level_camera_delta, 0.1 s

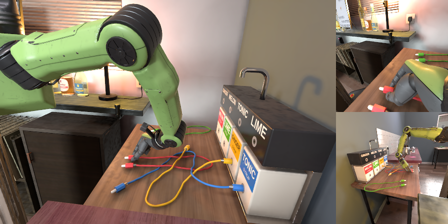R -108 377 542, -57 82 -6, -11 0 99, 3, tips 15 34 124, 16 60 125, 6 43 71, -10 40 63. Base. Camera 393, 2 34 94, 100 -5 0

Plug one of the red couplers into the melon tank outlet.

R501486500502498504497t503530487i506472486m500500498r500500497 B500500500
